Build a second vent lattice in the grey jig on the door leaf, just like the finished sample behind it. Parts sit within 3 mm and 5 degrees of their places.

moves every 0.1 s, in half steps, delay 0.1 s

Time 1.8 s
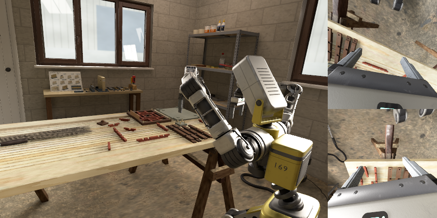C515 R625590567500600500428500431110e692541542 L539573525500600500428500431110e533531454

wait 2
R501502504502502501500
R502506508504504501500
R501510512505506503500
R502512518507508504500e509502494
R506516523512510505500e512502491
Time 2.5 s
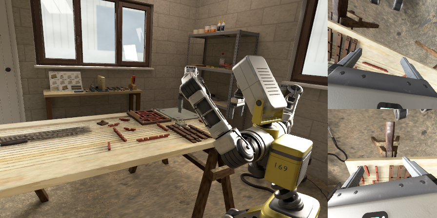C515 R625592569498600503425501434110e693542542 L539573524500600500428500431110e533531454

R505518528514512507500e515506492
R504522532515514509500e517508494
R504524534517516510500e518510491
R505526536518516514500e520514491
R503526536520514516500e522516490
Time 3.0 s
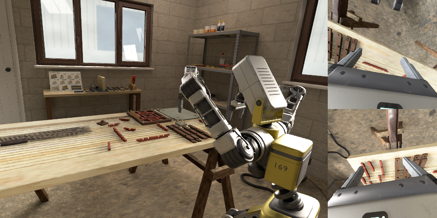C515 R626598578491598517417503444110e697544540 L539574524500600500428500431110e533531454

R501528537521514518500e522516490
R498528535519514520500e522520490
R494528532520510522500e522522490
R488526528520506524500e525526492
R479522524523502527500e525528492
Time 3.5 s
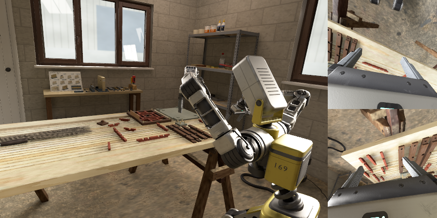C515 R625605587477590537411496454110e703549537 L539574524500600500428500431110e533531454

R468512522526494531500
R457498519531482534500
R444476514539470534500e525538492
R434452506551458531500e523544494
R427428497564448525500e518544498
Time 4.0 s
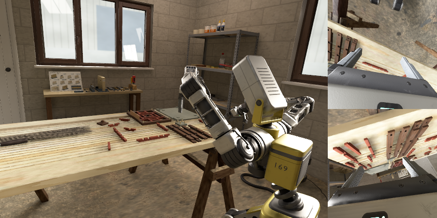C515 R614604592445565553423486437110e709557535 L539573524500600500428500431110e533531454

R428410485575442521500e514542499
R430400468585438518500e511542501
R435398446594438514500e507542504
R442402424600440512500
R449414403602440512500
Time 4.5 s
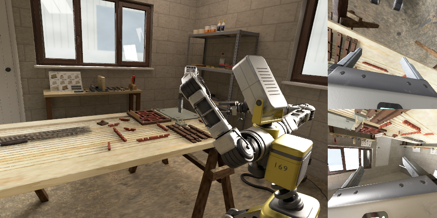C515 R594577580407508536471547416110e713571536 L539574524500600500428500431110e533531454

R459432384603440510500
R473454373607442509500
R483478364608442510500e490530519
R495502363606442511500e487530522
R505524371603442510500e483524523 Le502500500
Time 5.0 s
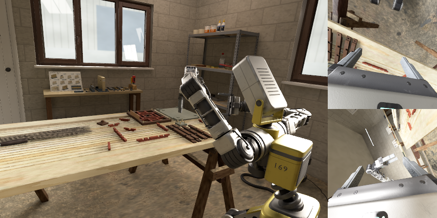C515 R588567549402490483494597478110e711577539 L539574524500600500428500431110e533531454

R516546383603442508500e481512525
R526566397600442504500e481506523
R535580417596442503500e482504521
R543588442591444500500e480502519
R547592466588444497500
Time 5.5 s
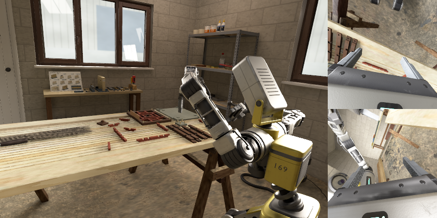C515 R594583522425524438476577559110e707581544 L538573524500600500428500431110e533531454

R550592488583446494500
R551586506576448491500e483494516
R551578524571452489500e483494516
R550568537566456486500e483496515
R551556547560460483500e483498513
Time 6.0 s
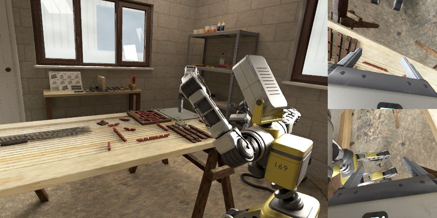C515 R608606522458573446443526578110e702580549 L539573524500600500428500431110e533530454

R548542554555462482500e490476509 Le500500500
R545532557551468481500e491474504
R550528568554466478500e490472502
R556524577557464473500e491470504
R553514573551468473500
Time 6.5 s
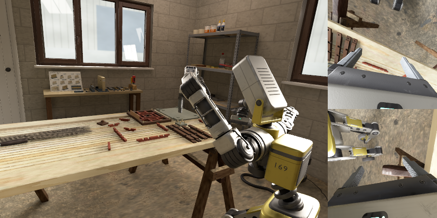C515 R618615534481594471425505566110e700578551 L538574524500600500428500431110e533531454

R538502554536480481500
R526500537523488486500
R517498527518492489500
R511498520512494491500
R507498511507496494500
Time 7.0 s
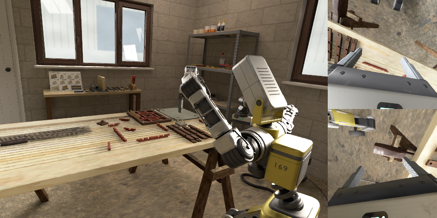C515 R627615547498600498415500553110e699574551 L539573524500600500428500431110e533531454

R503498505
R502500501502500500500
R500500500
hold
hold
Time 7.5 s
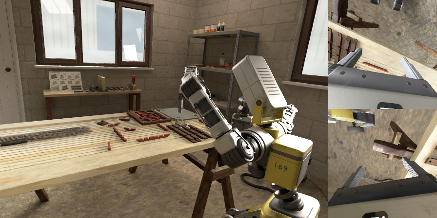C515 R627615548500600500415500552110e698574552 L539573524500600500428500431110e533531454

B499500505
B496500516
B492500529
L500500498 B488500542
L500500498 B485499553
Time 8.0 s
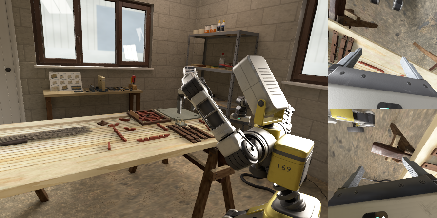C515 R623615546500600500412500547110e694574554 L535574518500600500432500427110e534531448

R498500499 B483499562
L500498498 B481499569
R498500500500498500500 B480499574
R500500500 L500500498 B479498576
B479498575
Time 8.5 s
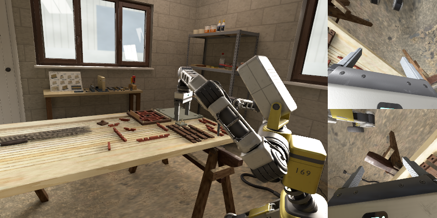C515 R605615537500600500403500523110e673574562 L528573487500600500452500412110e543531421

B480499572
B482499567
B484499559
L500500502 B487499549
B490500538
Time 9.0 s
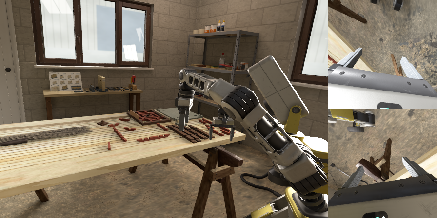C515 R590615524500600500400500498110e649573565 L528573456500600500476500403110e560531395

R500500502 B493500526
L500500502 B497500513
R502500501 L501500504 B502500503
R500500502500502500500 B509500499
R500500500 B516500500
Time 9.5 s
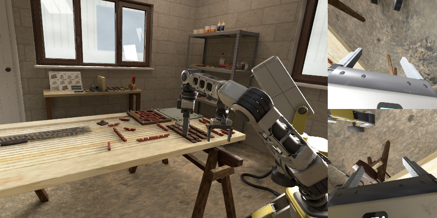C515 R587615520500600500400500491110e642574565 L529573449500600500482500402110e566531388

B524500501
B532500501
B539500501
B546500501
B552500502
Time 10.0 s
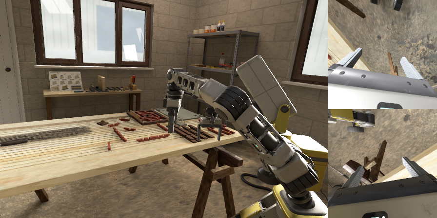C515 R570615523500600500400500492110e627574567 L513573452500600500482500402110e552531391

B557500502
B561500502
B565500501
B568500501
B570500502
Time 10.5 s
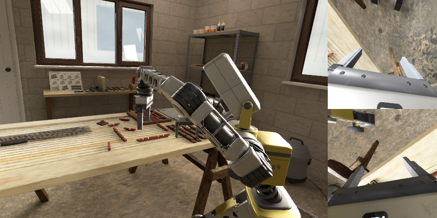C515 R538615528500600500400500491110e596574573 L480573457500600500483500401110e521531396

B571500502
B571500502
B570500502
B569500502
B567500502
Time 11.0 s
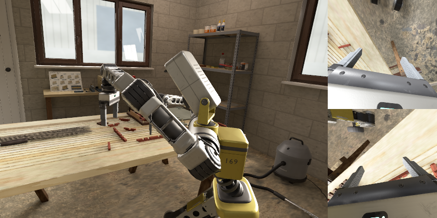C515 R499615534500600500400500491110e557574579 L442574462500600500484500401110e484531402

B564500501
B560501501
B555501501
B549500502
B543500501
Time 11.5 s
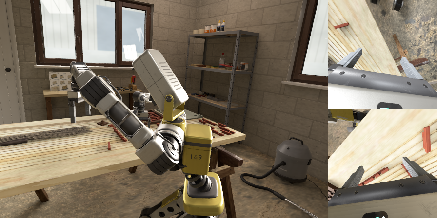C515 R466615539500600500400500490110e523574585 L409574467500600500484500401110e451531407

B537500501
B530500501
B522500501
B514500500
B507500500
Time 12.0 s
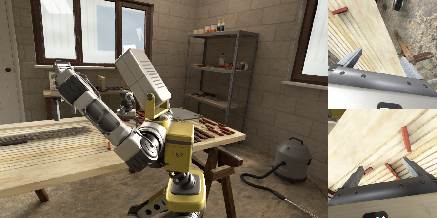C515 R449615542500600500401500490110e504574588 L393574469500600500485500401110e432531409

hold
hold
hold
B501500506
B502500519
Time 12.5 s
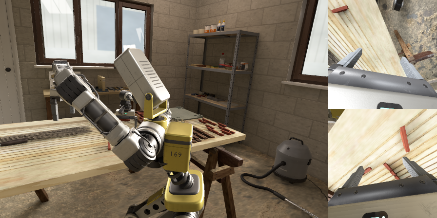C515 R448615542500600500401500490110e502574588 L392573469500600500485500401110e431531409

B502500535
R498500499 L500500498 B503500549
L500500498 B503500560
B503500567
L500500498 B503500570
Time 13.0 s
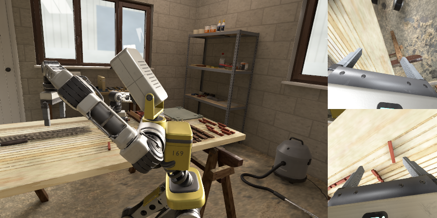C515 R433615531500600500404500473110e482574586 L390574450500600500501500400110e437531399

B504500569
B504500564
B503501555
B502501544
B501500530
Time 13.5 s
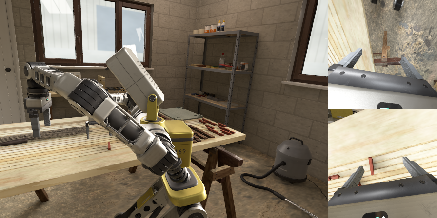C515 R416615512500600500413500451110e449574576 L393574423500600500525500403110e451531384

L500500502 B500500514
R500500502 L501500504
R502500501
hold
hold
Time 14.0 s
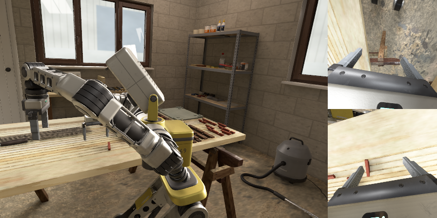C515 R414615509500600500415500448110e443574573 L395574419500600500529500404110e455531381

hold
R507504521500500500460
R513506544500500500460
R519510569500500500460
R525512586500500500460
R528514596
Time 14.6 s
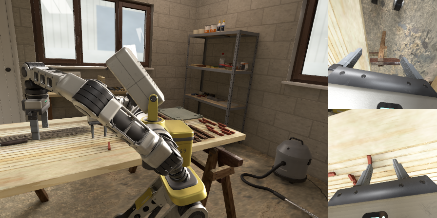C515 R417616517500600500415500448056e451582577 L395574419500600500529500404110e455531381

R528514596e597562507
R528514596e599536502
R528514598e600516498
R529514600e597500493
R528514598e592482490
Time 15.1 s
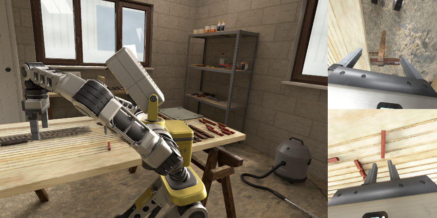C515 R424620543500600499415500448030e478596579 L395574419500600500529500404110e455531381

R528514598e587466487
R528516598e579456485
R527522594e568446483
R524524589e554442485
R519520569e534466487
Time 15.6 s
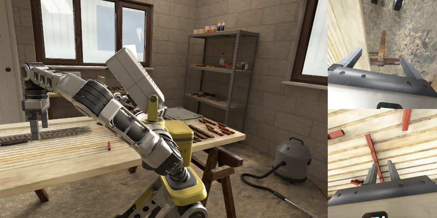C515 R432625569500600500415500448030e501588576 L395574419500600500529500404110e455531381

R511514545e517488494
R505510521e503498497
hold
hold
hold
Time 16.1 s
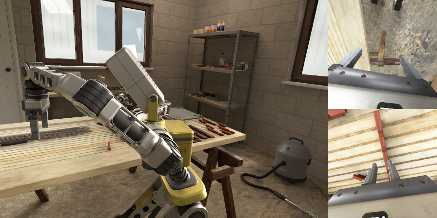C515 R435628580500600500415500448030e506583574 L395573419500600500529500404110e455531381

hold
R487514497500502500500
R477532498
R481542498500502500500
R492540500
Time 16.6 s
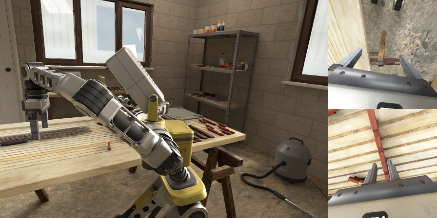C515 R431633580500600500414500449030e504583575 L395574419500600500529500404110e455531381

R500532498
R500524500
R500512500e504506499
Re504506499
hold
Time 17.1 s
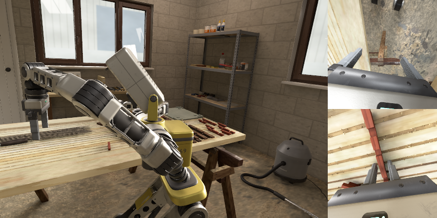C515 R431640580500600500414500449030e503584575 L395574419500600500529500404110e455531381

R500500500
R500500500500500500470
hold
R500500500
hold
R500496500
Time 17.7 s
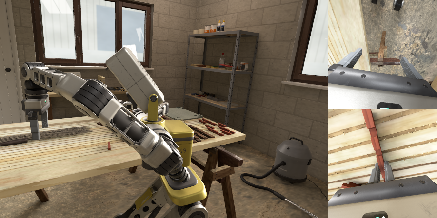C515 R431640580500600500414500449013e503584575 L395574419500600500529500404110e455531381

R500480500
R500460500
R499436494e499496502
R499420486e493480504 Le500502502
R496420468e490460502
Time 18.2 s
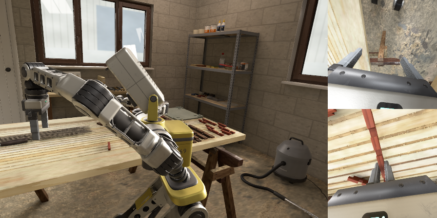C515 R431629579499600500414500449013e503583575 L395574419500600500529500404110e455531381

R495430448e492450502
R492452428e486464503
R491474414
R490490410
R492496416
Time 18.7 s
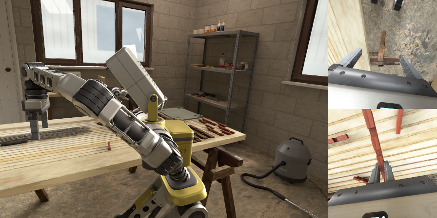C515 R429615561500600501414500449013e499574576 L395574419500600500529500404110e455531381

R493500438
R495502462
R498502482
hold
hold
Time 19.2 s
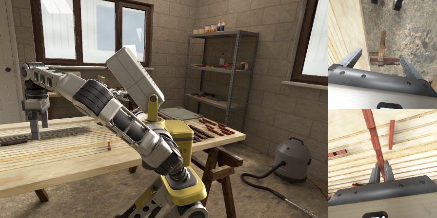C515 R428615549500600500414500449013e493573578 L395574419500600500529500404110e455531381

hold
B499500497
B498500488
B495500476
L500500502 B493500464
R502500501 B490500453
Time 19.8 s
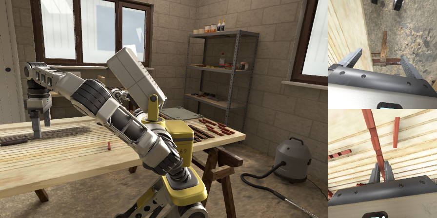C515 R434615553500600500411500453013e498573579 L394574424500600500524500403110e454531383

L500500502 B488501443
L500500502 B486501435
R502498500 B486501429
B485501426
B484501423
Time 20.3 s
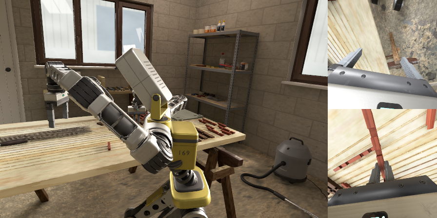C515 R470615569500600500402500478013e541573576 L397574456500600500498500400110e443531401

L500498500 B484501423
B485501425
R500500500 B486501430
R500500500 B487501436
B489501445
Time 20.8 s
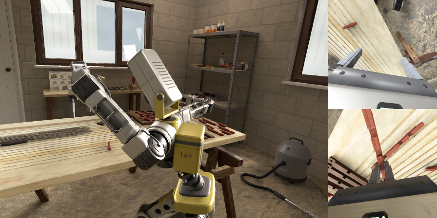C515 R506615575500600500400500503013e573573566 L408573483500600500473500404110e439531417

B491501454
R498500500 B493500465
R498500500 L500502498 B495500477
R498500500 B497500490
L497500497 B498500499
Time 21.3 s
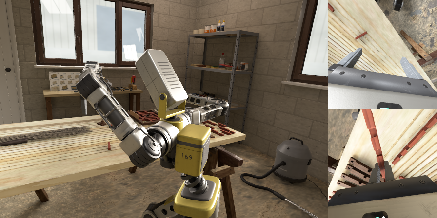C515 R526615574500600500401500517013e594573554 L416574497500600500460500408110e438531429

B495500505
R498500500 B490500509
B484500513
B480499517
B475499521
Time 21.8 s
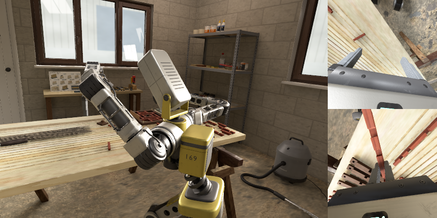C515 R527615572500600500401500514013e595573555 L419574491500600500463500407110e442531425

B471499524
B466500528
B462499532
B459499535
R500500500 B455498538
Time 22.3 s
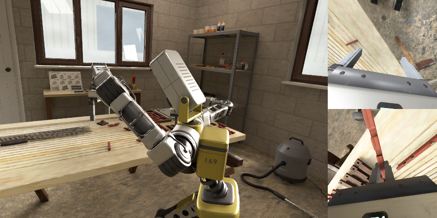C515 R531615566500600500400500503013e601573555 L433574474500600500473500404110e461531411

L500500498 B451498542
B447498545
B444498547
B441497550
R500500500 B438497553
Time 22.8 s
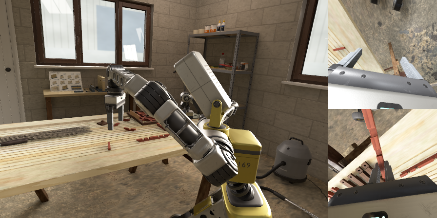C515 R539615556500600500401500487013e609573558 L458574449500600500489500401110e495531393

B436497555
B433497556
B431496558
B429496560
B428496561
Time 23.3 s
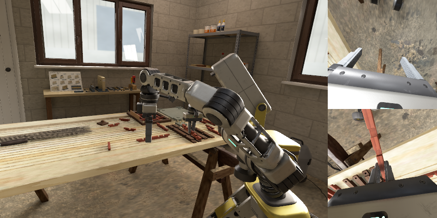C515 R552615547500600500406500466013e620573563 L495574424500600500510500401110e542531377

B427496562
B426495563
R500500500 B425495564
B425496564
B425496564
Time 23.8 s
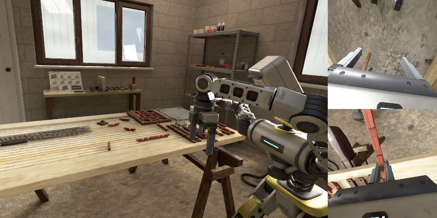C515 R568615539500600500417500445013e630573571 L542574407500600500534500406110e598531373

B425496564
B425495563
B426496562
B428496561
B430496560
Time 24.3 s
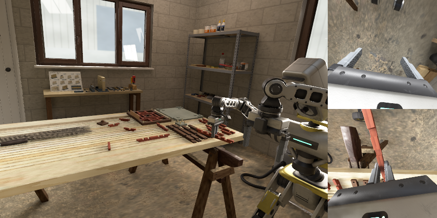C515 R586615536500600500432500427013e638573581 L592574401500600500555500416110e655531381

L500500500 B431496559
B433496557
B435497555
B438497553
B441497550
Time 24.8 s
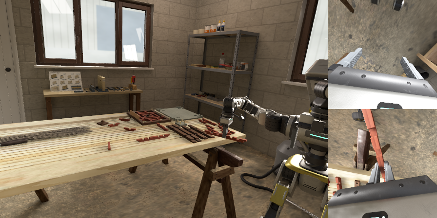C515 R602615536500600500450500414013e644573592 L637574406500600500572500430110e703531401

B444498548
B447498545
B450498542
L498500500 B454498539
B458499536
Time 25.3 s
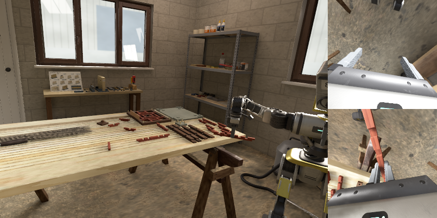C515 R614615540500600500465500406013e646573602 L671573417500600500583500444110e739531424

B462499532
B466499528
B471499525
R500500500 B476500521
B480500517
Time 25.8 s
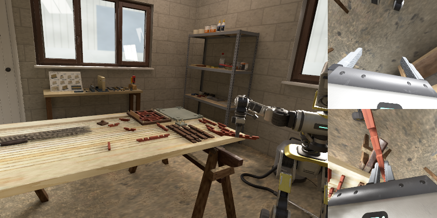C515 R622615543500600500476500403013e646573609 L693573428500600500589500454110e762531445

R500500502 L498500500 B484500513
B489500510
B494500505
hold
hold
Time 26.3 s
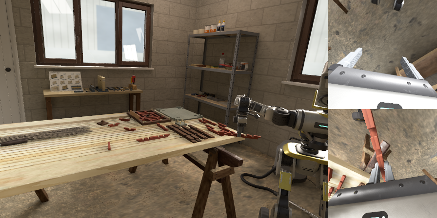C515 R625615544500600500479500402013e647573611 L698573431500600500590500456110e767531451

hold
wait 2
B499500501
B495500506
B489500514
B483500523
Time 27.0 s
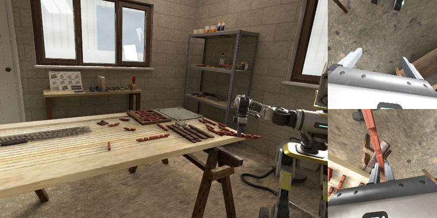C515 R625615544500600500480500402013e647573611 L699574431500600500590500457110e767531451

B476499531
L502500500 B470499539
R500500500 B464498547
B459498554
B455498560
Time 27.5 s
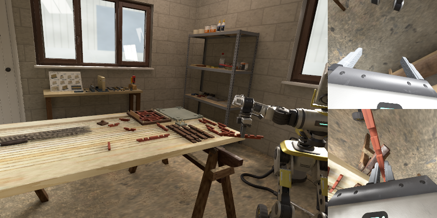C515 R630615541500600500493500400013e643573611 L718574440500600500595500469110e783531468

R502498500 B451497565
L502500500 B447496570
R500500500 B444496574
B441496577
B439496580
